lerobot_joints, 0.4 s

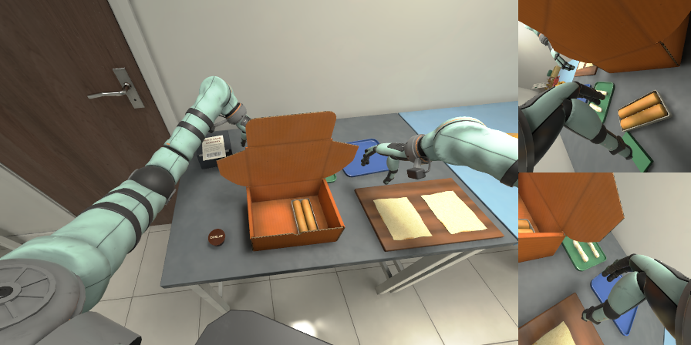R joints 80 54 -75 85 100 -50 15, 597 -124 918, -1 3 -100, 69 73 1, 62, tips 13 2 105, 17 76 105, 3 76 105. L joints 56 32 -9 64 111 -116 -42, 599 223 908, 17 -2 -98, 8 100 0, 81, tips 13 9 104, 18 -88 105, 4 -88 105. Torso joints 239. Base. Head 20 42. Camera 142 29 1361, 60 25 -76, 34 -94 -5
{"right_j1.pos": 79.7, "right_j2.pos": 53.8, "right_j3.pos": -74.6, "right_j4.pos": 85.2, "right_j5.pos": 100.3, "right_j6.pos": -49.8, "right_j7.pos": 14.7, "right_grip.pos": 77, "right_thumb_x.pos": 12.5, "right_thumb_y.pos": 2.1, "right_thumb_z.pos": 104.5, "right_index_x.pos": 17.3, "right_index_y.pos": 76.3, "right_index_z.pos": 105.4, "right_middle_x.pos": 3.2, "right_middle_y.pos": 76.5, "right_middle_z.pos": 105.4, "left_j1.pos": 55.8, "left_j2.pos": 32.2, "left_j3.pos": -8.7, "left_j4.pos": 63.6, "left_j5.pos": 110.7, "left_j6.pos": -116.0, "left_j7.pos": -42.4, "left_grip.pos": 100, "left_thumb_x.pos": 12.8, "left_thumb_y.pos": 9.3, "left_thumb_z.pos": 103.6, "left_index_x.pos": 18.1, "left_index_y.pos": -87.9, "left_index_z.pos": 104.7, "left_middle_x.pos": 3.6, "left_middle_y.pos": -88.2, "left_middle_z.pos": 105.2, "t1.pos": 239.5, "forward.pos": 0.0, "left.pos": 0.0, "turn_left.pos": 0.0, "pan.pos": 19.9, "tilt.pos": 41.9}

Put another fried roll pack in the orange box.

{"right_j1.pos": 79.6, "right_j2.pos": 53.7, "right_j3.pos": -74.7, "right_j4.pos": 85.2, "right_j5.pos": 99.6, "right_j6.pos": -49.5, "right_j7.pos": 14.7, "right_grip.pos": 77, "right_thumb_x.pos": 12.6, "right_thumb_y.pos": 2.3, "right_thumb_z.pos": 104.5, "right_index_x.pos": 17.3, "right_index_y.pos": 76.5, "right_index_z.pos": 105.4, "right_middle_x.pos": 3.3, "right_middle_y.pos": 76.7, "right_middle_z.pos": 105.4, "left_j1.pos": 49.9, "left_j2.pos": 31.2, "left_j3.pos": -6.7, "left_j4.pos": 69.3, "left_j5.pos": 117.7, "left_j6.pos": -121.8, "left_j7.pos": -61.7, "left_grip.pos": 100, "left_thumb_x.pos": 13.2, "left_thumb_y.pos": 9.7, "left_thumb_z.pos": 104.1, "left_index_x.pos": 18.1, "left_index_y.pos": -88.1, "left_index_z.pos": 104.9, "left_middle_x.pos": 3.2, "left_middle_y.pos": -87.9, "left_middle_z.pos": 105.1, "t1.pos": 239.5, "forward.pos": 0.0, "left.pos": 0.0, "turn_left.pos": 0.0, "pan.pos": 19.9, "tilt.pos": 41.8}
